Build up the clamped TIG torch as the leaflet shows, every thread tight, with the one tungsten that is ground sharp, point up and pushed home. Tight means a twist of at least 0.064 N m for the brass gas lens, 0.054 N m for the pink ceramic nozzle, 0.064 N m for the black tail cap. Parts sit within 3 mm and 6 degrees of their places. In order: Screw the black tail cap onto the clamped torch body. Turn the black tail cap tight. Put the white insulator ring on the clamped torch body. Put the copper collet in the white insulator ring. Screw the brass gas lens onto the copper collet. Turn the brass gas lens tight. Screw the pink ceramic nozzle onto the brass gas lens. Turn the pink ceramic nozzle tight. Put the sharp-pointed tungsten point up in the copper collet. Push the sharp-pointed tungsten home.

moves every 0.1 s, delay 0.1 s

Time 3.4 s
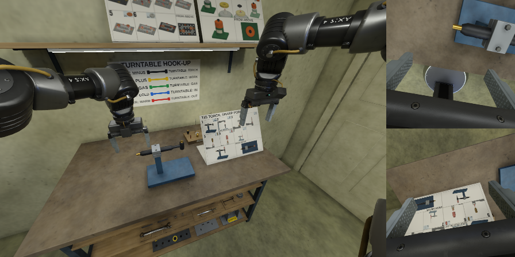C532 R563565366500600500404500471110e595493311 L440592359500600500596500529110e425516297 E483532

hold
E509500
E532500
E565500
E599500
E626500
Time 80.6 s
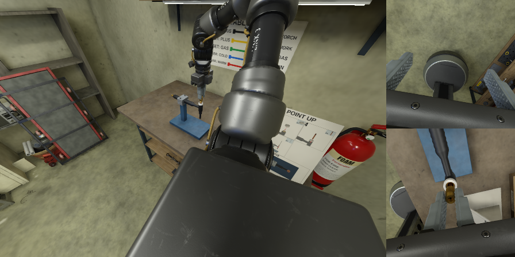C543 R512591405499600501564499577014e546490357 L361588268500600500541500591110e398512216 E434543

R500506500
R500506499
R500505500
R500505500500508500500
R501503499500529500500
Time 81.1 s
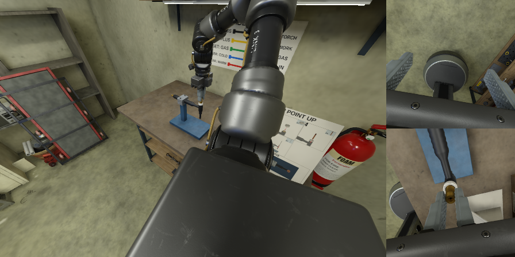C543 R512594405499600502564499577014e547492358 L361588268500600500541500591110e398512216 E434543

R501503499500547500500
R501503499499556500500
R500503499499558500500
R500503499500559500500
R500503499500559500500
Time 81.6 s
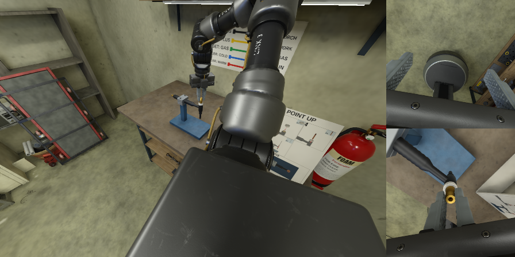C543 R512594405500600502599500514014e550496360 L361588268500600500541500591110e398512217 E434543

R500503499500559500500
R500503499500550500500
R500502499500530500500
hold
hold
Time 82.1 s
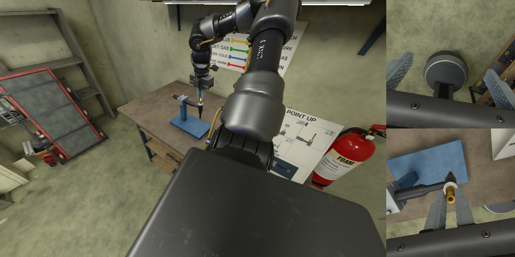C543 R512594405501600501576500435014e553501363 L361588268500600500541500591110e398512216 E434543

hold
R498501493500500500510e500497498
R497500489500500500503
R504500496
R512499508
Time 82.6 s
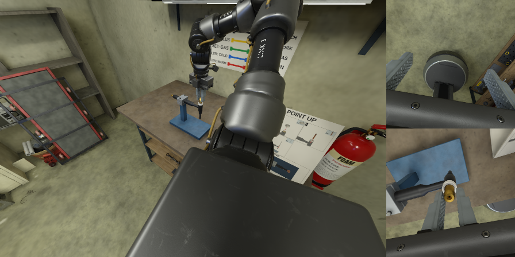C543 R511594403501600501575500434024e553500361 L361588268500600500541500591110e398511216 E434543

R511498514
R502499510499500500500
R489500497
R482501485
R486500482
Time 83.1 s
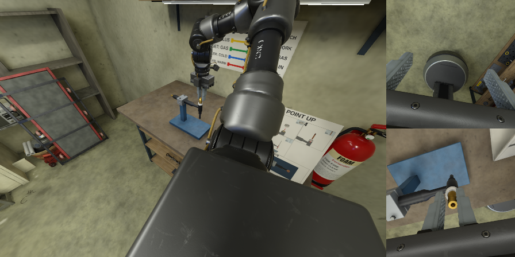C543 R512594406501600500575499434018e551501363 L361587268500600500541500591110e397512216 E434543

R499500488
R513500503
R519500516
R514500518
R502500511
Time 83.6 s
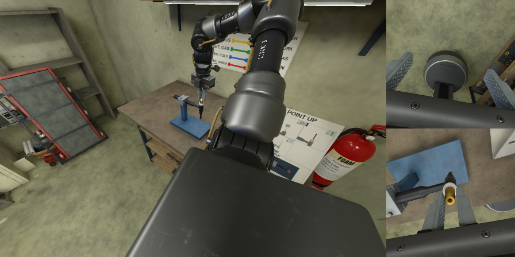C543 R514594406500600501575500434018e555501362 L361588268500600500541500591110e399512216 E434543

R488500496
R481500483
R486500481
R499499489
R513500504
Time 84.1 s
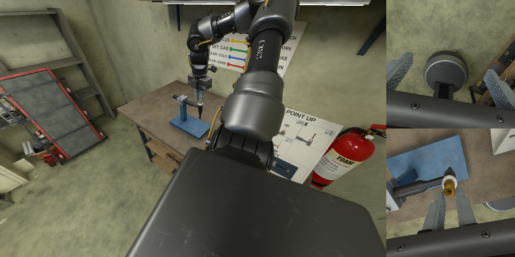C543 R510594403501600501575500434017e553501363 L361588268500600500541500591110e398512217 E434543

R519500516
R514500518
R502500511
R487500495
R481500483
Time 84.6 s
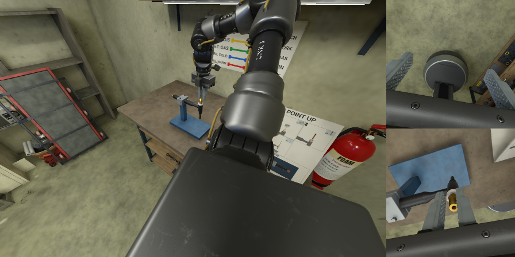C543 R513594408501600501575500434018e553501363 L361588268500600500541500591110e398512216 E434543

R486499481
R499499489
R513500504
R519500516
R514501518
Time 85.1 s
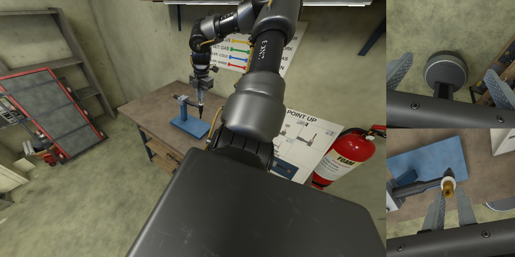C543 R513594404501600501575500434018e555501363 L361588268500600500541500591110e399512217 E434543

R501501511
R489500496
R482499483
R486499481
R499499488
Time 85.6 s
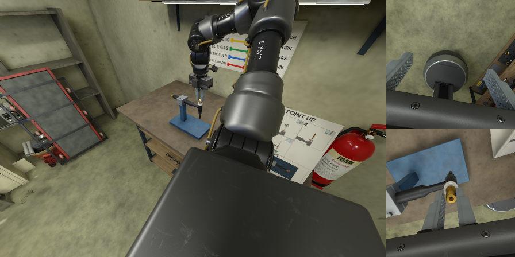C543 R510595404501600501575499434018e552501364 L361588268500600500541500591110e398512216 E434543

R513499503
R519500516
R514500518
R501500510
R489500496
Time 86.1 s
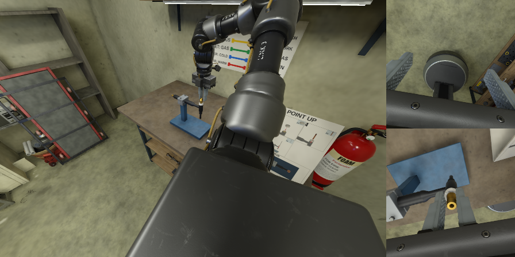C543 R514595407500600501575500434017e554502363 L361588268500600500541500591110e398512216 E434543

R481500484
R487500482e500495497
R499500488e506496495
R512500503
R519500516
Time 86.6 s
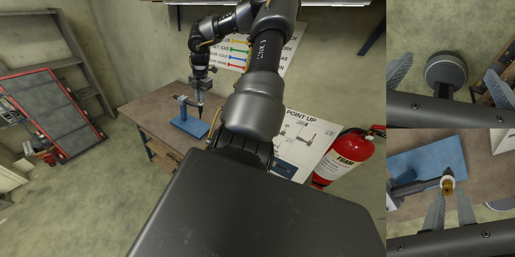C543 R511595402501600501575500434018e554501363 L361588268500600500541500591110e399512217 E434543

R514500518
R501500511
R488500496
R482499483
R486499481
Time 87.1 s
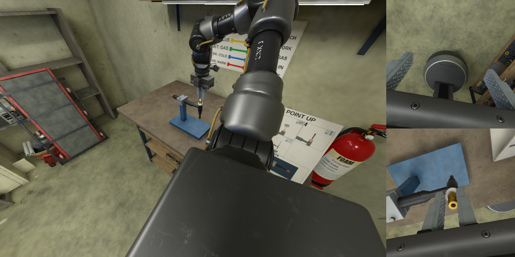C543 R512595406501600500575499434018e552501364 L361588268500600500541500591110e398512216 E434543

R499500489
R513500504
R519500516
R514500518
R501500510
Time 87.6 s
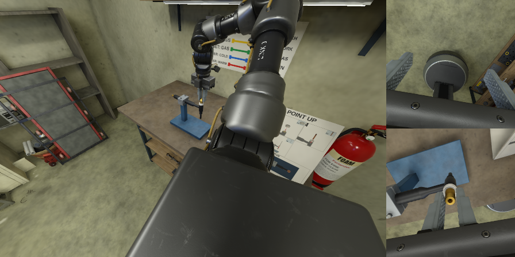C543 R514595406501600501575500434018e555501363 L361588268500600500541500591110e398512216 E434543

R488500496
R481500483
R486499481
R499499488
R513500503
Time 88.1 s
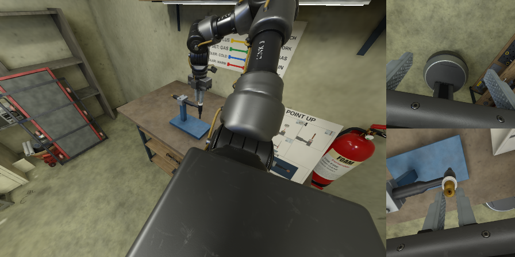C543 R510595403501600501575500434017e553501364 L361588268500600500541500591110e398512217 E434543

R519500516
R514501518
R502501512
R489500497 L501499501
R483499485
